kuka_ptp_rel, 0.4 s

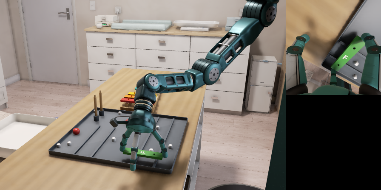R joints -64 47 49 37 -61 129, 285 589 831, -5 17 -98, 28 -94 -17, 148, tips 0 -79 154, 76 44 151, -76 44 150. Torso joints 625. Base. Camera -164 1290 1366, 49 -79 -35, -85 -53 0

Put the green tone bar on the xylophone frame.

PTP_REL {A1 9.18, A2 0.17, A3 12.25, A4 5.90, A5 -20.35, A6 -5.44}
GRIP(137.6)
